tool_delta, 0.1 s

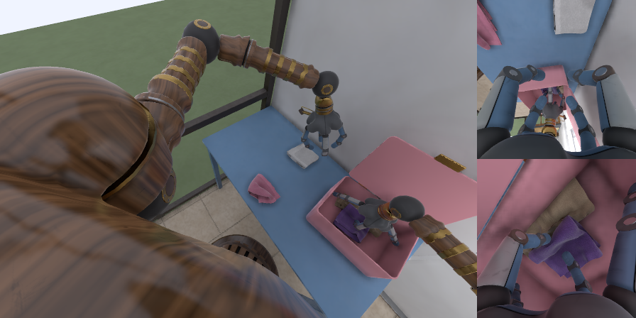R 576 827 190, 14 98 13, -73 19 -65, 41, tips 0 -30 179, 146 0 158, 0 30 179, -146 0 157. L 373 616 453, 30 93 -21, 19 16 97, 68, tips 0 44 179, 44 0 179, 0 -44 179, -44 0 179. Base. Head 35 58. Camera 1685, 0 85 53, 100 0 0

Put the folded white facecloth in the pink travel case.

R500499487498500500499t500499500i500500500m500500500r500500500 L500500500500500500499t500500499i500500500m500500500r500500500 B500500500 E499500
